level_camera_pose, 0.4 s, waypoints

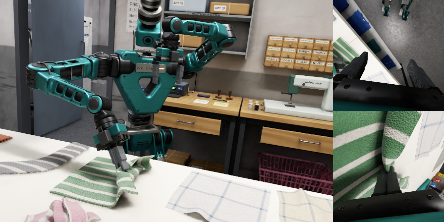R -100 372 791, 45 78 -44, 79 -57 -21, 5. L 15 144 1113, 0 100 0, 88 0 47, 94. Camera 415, 2 23 97, 100 -9 0
R475593448545578456579443479005 L504536528500600500588500547094

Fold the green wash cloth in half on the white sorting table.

R460593453555569453570431482005
